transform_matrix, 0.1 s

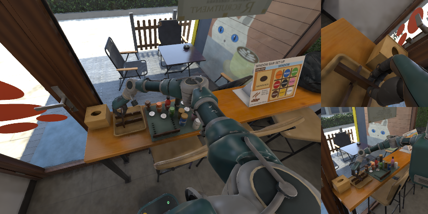R 628 -5 1019, 2 4 -100, 15 99 4, 3, tips 15 38 124, 24 56 125, 6 57 124, -10 43 56, -22 42 51. Base. Head -25 50. Camera 126 -35 1616, 58 -27 -77, -42 -91 0
matrix: -0.988 0.150 0.015 0.628 0.151 0.988 0.040 -0.005 -0.009 0.042 -0.999 1.019; gripper: 0.003; thumb: 0.015 0.038 0.124; index: 0.024 0.056 0.125; middle: 0.006 0.057 0.124; ring: -0.010 0.043 0.056; little: -0.022 0.042 0.051
base: 0.000 0.000 0.000
head: -0.433 0.871

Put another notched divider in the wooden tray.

matrix: -0.986 0.168 0.008 0.627 0.168 0.985 0.025 -0.006 -0.003 0.026 -1.000 1.002; gripper: 0.000; thumb: 0.017 0.052 0.119; index: 0.023 0.049 0.122; middle: 0.006 0.051 0.122; ring: -0.011 0.044 0.055
